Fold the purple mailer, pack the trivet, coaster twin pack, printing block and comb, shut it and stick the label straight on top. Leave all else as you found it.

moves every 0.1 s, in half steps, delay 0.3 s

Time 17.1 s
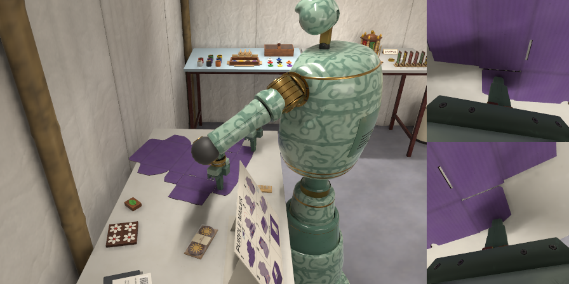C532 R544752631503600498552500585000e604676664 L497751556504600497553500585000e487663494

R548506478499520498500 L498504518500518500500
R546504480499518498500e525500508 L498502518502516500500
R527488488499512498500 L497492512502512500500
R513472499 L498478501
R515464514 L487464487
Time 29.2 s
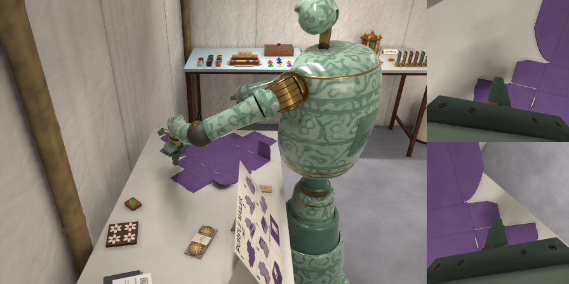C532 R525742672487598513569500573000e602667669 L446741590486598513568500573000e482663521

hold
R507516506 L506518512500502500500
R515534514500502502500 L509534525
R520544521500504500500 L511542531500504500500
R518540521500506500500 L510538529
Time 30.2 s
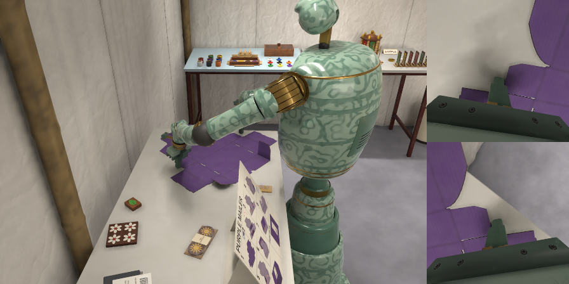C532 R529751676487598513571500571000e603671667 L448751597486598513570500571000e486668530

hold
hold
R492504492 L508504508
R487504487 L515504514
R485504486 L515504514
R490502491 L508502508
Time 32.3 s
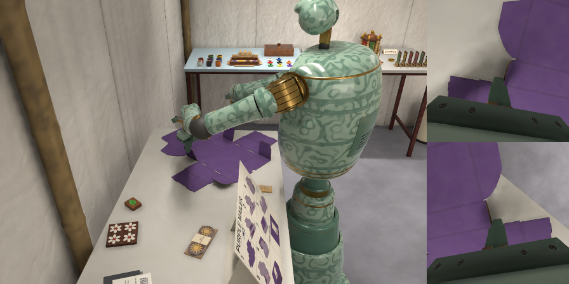C532 R515736662487598513571500571000e591667662 L462736611486598513571501571000e484664536

R467532466 L534534532
R475540474 L528542523
R484544482 L517544516
R492546490 L510544509
R497542495 L505540503
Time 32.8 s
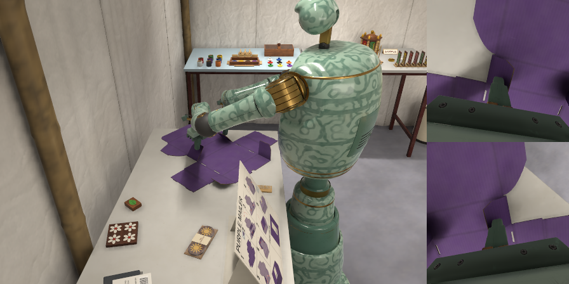C532 R505743652487598513571500571000e580668651 L473742621486598513571501571000e490668545

R500524500 L500524500
R501506502 L499506498
R512478511 L489478487
R525448524 L477448476
R543434543 L459434458
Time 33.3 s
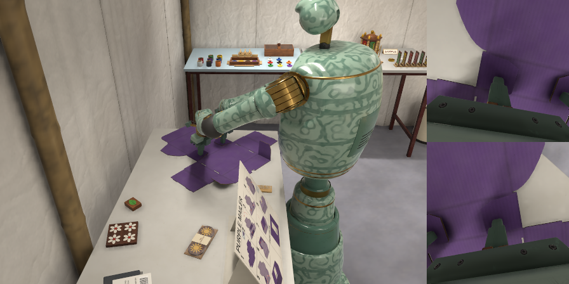C532 R503750651486598513571500571000e578670645 L474749623486598513571500571000e493671548

R562444553 L448442441e459464439
R577460547e577484577 L454458426e462468425
R588472535 L469468419499504498500
R599486525 L509472436493524496500
R608496523 L539466458485548492518
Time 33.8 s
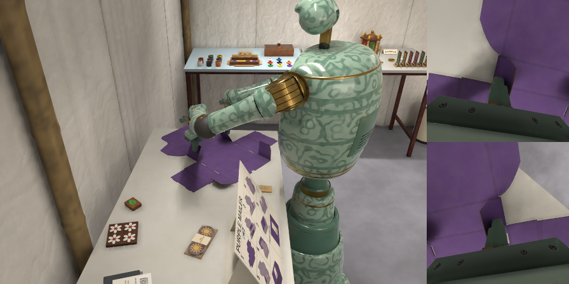C532 R515737661486598513571501571000e592667663 L464736610486598513571501571000e484664534

R610504521 L555464474481560492500
R610508521499500498500 L556468478481562492521
R608512523494500492500 L557476486483564492500
R607518525489500487500 L559484495485566492517
R603526526484500482500 L561498510491564496500
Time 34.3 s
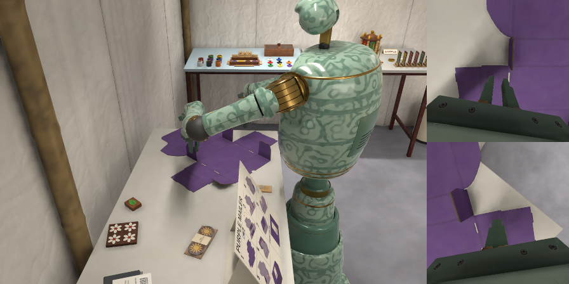C532 R542737667486598513571501571000e617666676 L472728599495600506592502538036e480659525

R593530526480500481500 L561512520494564499513
R558522515485500486500 L562520527498566500500
R523508505 L561520529500566500513
L559524528500564500500
L557528528500560498512
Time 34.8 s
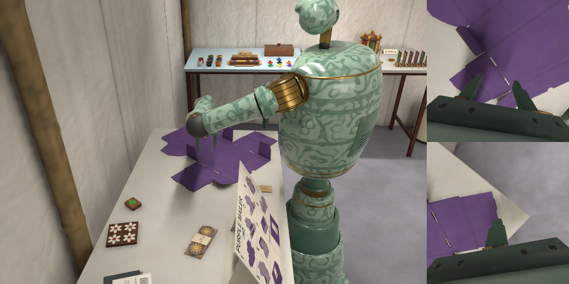C532 R565743673499600500571501571000e633664679 L488729602499600500598500479066e482660532

L553540527500554498500
L547556525500546500510
L531574517500528500500
L514582509502512500500
L503568503
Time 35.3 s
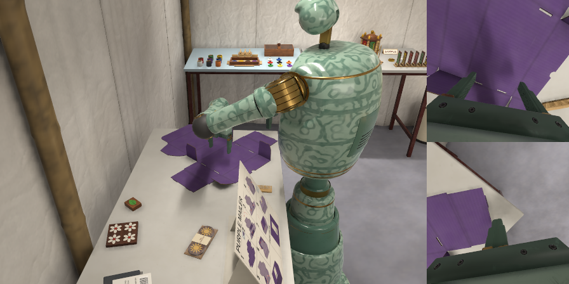C532 R566743673500600500571500571000e633664679 L501737609500600500577500436101e488668541

L500544500
L500520500
L501518496
hold
R498500501
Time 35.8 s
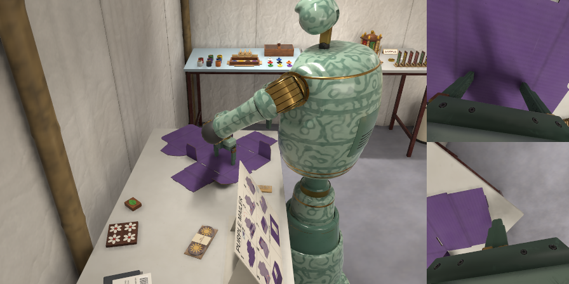C532 R566742673500600500571500571000e633663679 L504751611500600500571500429101e494674544

R498504500
R500532500
R502560499
R502556499
R499532498500502500500
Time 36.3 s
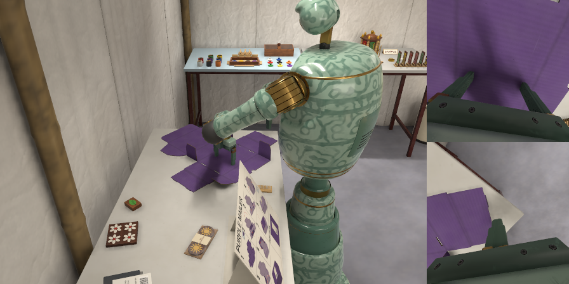C532 R566745673500600500571500571000e633665678 L504751611500600500571500429101e493674544

R490510491
R483506486500500500500
R481506483
R486504489
R490494491
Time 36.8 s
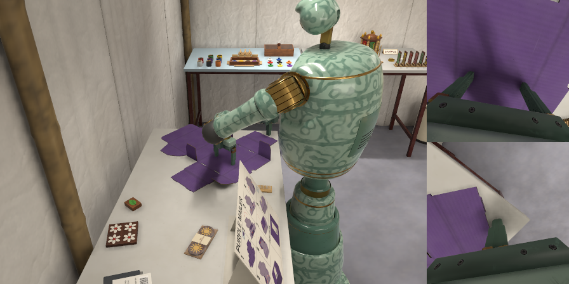C532 R565752672500600501571499570000e630669676 L504751611500600500571500429101e493674544

R491480494
R493464496
R490458491
R485456486
R480456481
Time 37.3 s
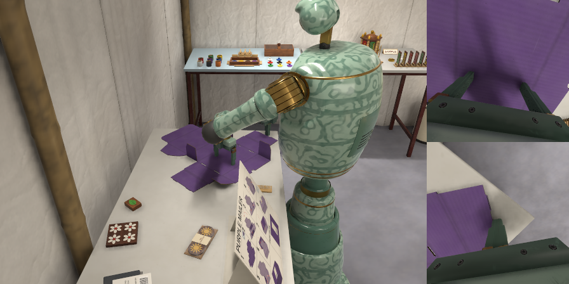C532 R564749670501600500571499570000e630667677 L504751611500600500571500429101e493674544

R473458475
R468462470
R465470467
R462478462497500503500
R456492459489498510500
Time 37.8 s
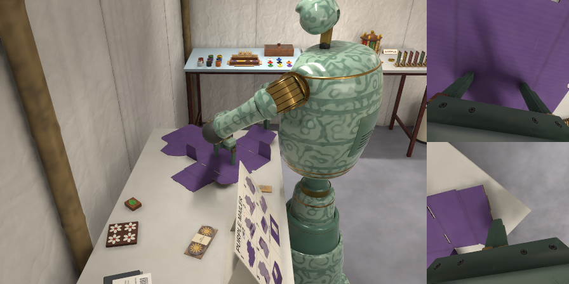C532 R561739667501600501571499570000e627664679 L504751611500600500571500429101e493674544

R458504461482498516500
R466516468479500522500
R475528476478500524500
R486540489483500519500
R498548500489500510500
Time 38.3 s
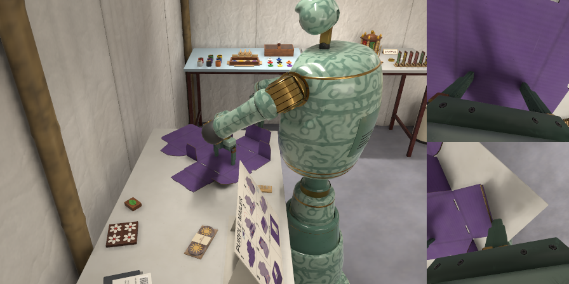C532 R550737657491599490570514570000e624666677 L504751611500600500571500429101e493674544

R505554505500500500500
R505552505508500494500
R503544503511500488500
R500532500511500488500
R497504497508500492500
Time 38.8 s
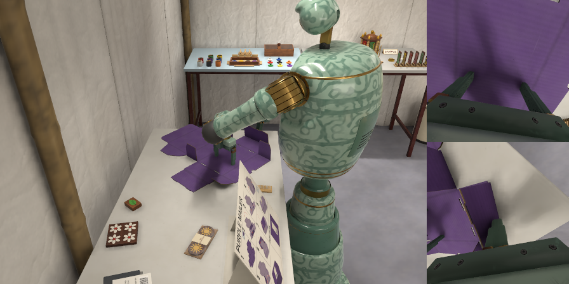C532 R550747657484597484569523569000e626672673 L504751611500600500571500429101e493674544

R497478497
R493464494
R490458491500500502500e497478514
R485456486497500503500
R479452483494500507500
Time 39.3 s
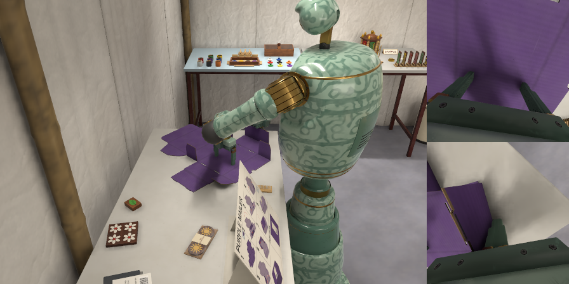C532 R550748656490599490571514570000e623672673 L504751611500600500571500429101e493674544

R474456478492500506500
R469460472492498508500
R463466465492498508500
R458476459492500508500
R453488454
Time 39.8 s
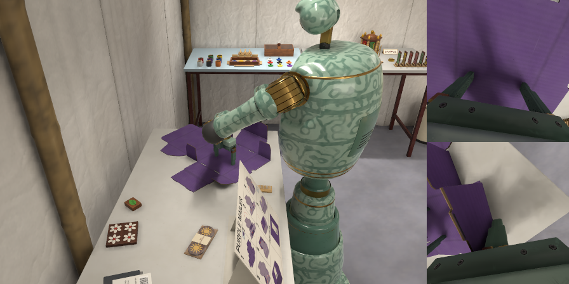C532 R545737652485598486570521569000e621668675 L504751611500600500571500429101e493674544

R458502459
R492514492
R528508529500500498500
R552508551503500495500
R555508554506500493500
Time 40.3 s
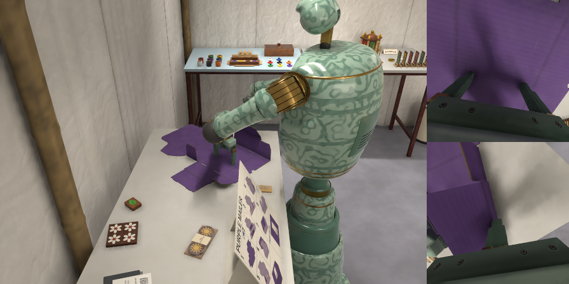C532 R536734643482597482569526568000e615669673 L504751611500600500571500429101e493674544

R553502555508500494500
R549494553508500494500
R533494534
R511498513
hold
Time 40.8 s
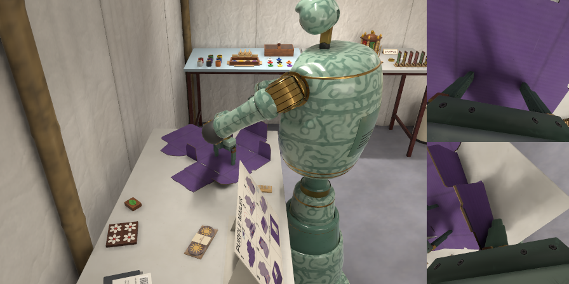C532 R551735657486598487570519569000e627665678 L504751611500600500571500429101e493674544

hold
hold
hold
hold
hold
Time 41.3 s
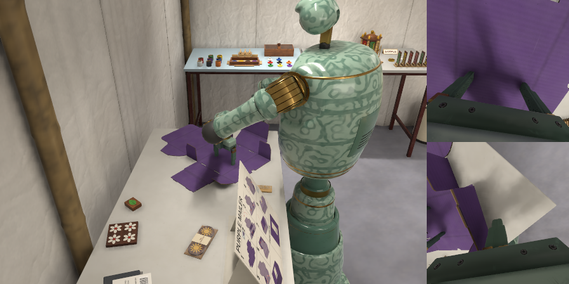C532 R552734659487598488570518569000e628664678 L504751611500600500571500429101e493674544

hold
R500456502503500495500 L499476494500496500500
R498412500508498492500 L494438488500492500500
R488400489510484492500 L477422476502472500500
R479418475510466492510 L467438455500454500483
R466448461510448494500 L458458443500442500500
R455476455509436496515 L454470440500436500466
R452492450507432497500 L455474438498434500500
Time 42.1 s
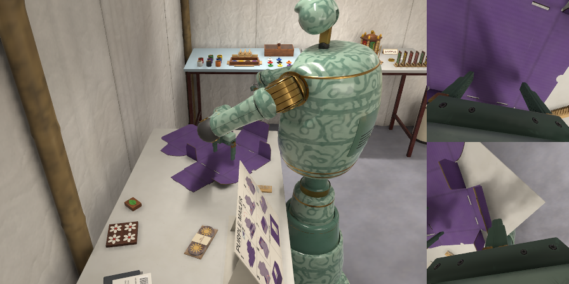C532 R550717657493600493562510578010e622655682 L500739606500600500582500443101e487668537

R452496450506430499517 L455476438498434500482
R454500450506430499500 L457478439500436500500
R454506448504430499516 L459480439500438500483
R453522448504430499500 L465484440498440500500
R450540449504430501517 L473492440499444498486
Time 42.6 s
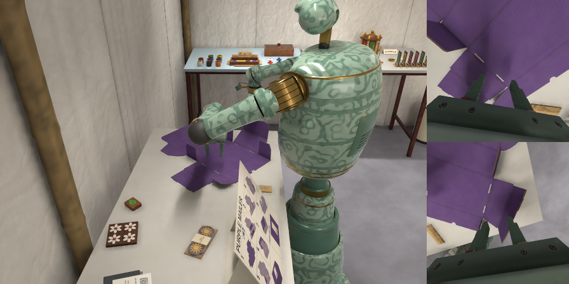C532 R539713646498600497512503599042e604655676 L490732592500600500600500492049e481661520

R450562449502432500500 L485502439499448498500
R454578452501438502515 L496510437496454499491
R459592458501446502500 L510522432496458499500
R463600465500456502511 L521532429497462497500
R475602476500474502500 L528540431495464497500
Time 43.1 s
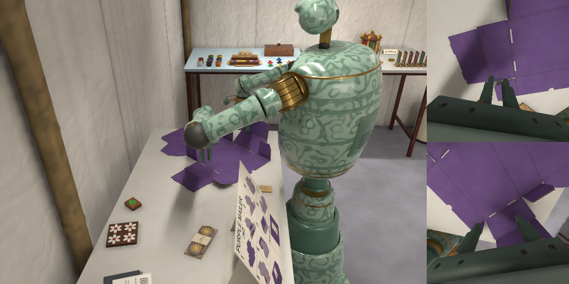C532 R526723632501600499451501587088e589664663 L482730576500600499591500542009e481657505

R487602487 L530540433495466497491
R497580495 L520524457497480497500
R500554500 L508508483
R500526502 L500500500500500500500
hold
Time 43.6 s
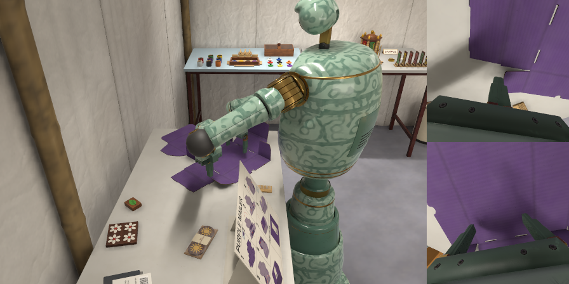C532 R519751625501600500429501571101e584675647 L488739558504600496571500570000e484657493

R503516503
hold
hold
hold
hold
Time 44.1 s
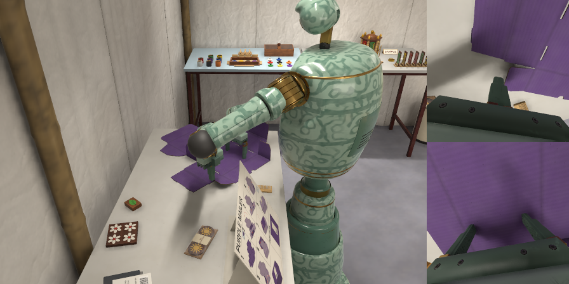C532 R519752625500600500430500571100e584676646 L489739558503600496571500570000e484657493

L498500501
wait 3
L499516504
L501532506
L502540509
L500538508
L504526509
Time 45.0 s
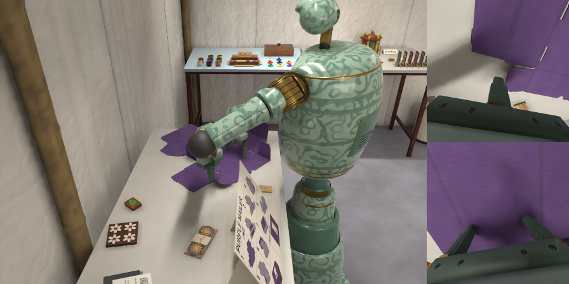C532 R519752625500600500430500571100e584676646 L488742558503600496571500570000e485659495

L510510511
L513488513
L513472513
L516466518
L520468521
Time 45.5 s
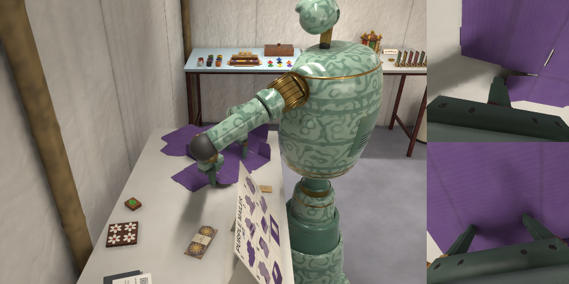C532 R519752625500600500430500571100e584676646 L490747561503600496571501570000e485662498

L528470529
L537474537
L545478545
L546484548
L546494548e496514554
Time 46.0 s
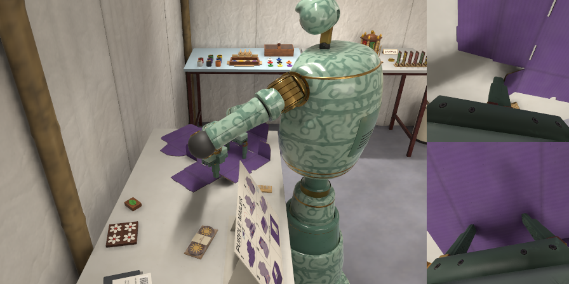C532 R519752625500600500430500571100e584676646 L496738567503600496571501570000e484661501

L546508548
L541522542
L537534537
L528542529
L520544521
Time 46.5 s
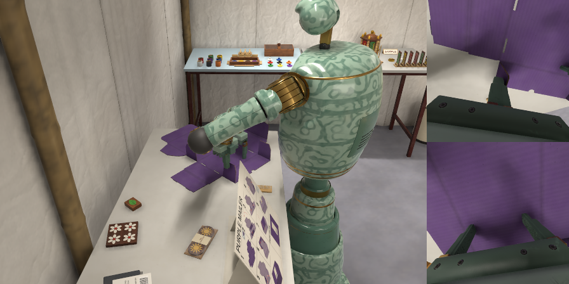C532 R519752625500600500430500571100e584676647 L507738578503600496571500570000e484666515

L510544511
L503540505
L500526500
L498506500
L488478489
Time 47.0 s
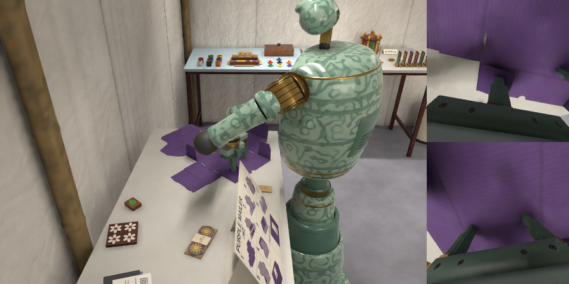C532 R519752625500600500430500571100e584676647 L513749584504600496571500570000e488673521

L473446475
R504516501500500500500 L453436456
L437448444
L422468445
L411482451
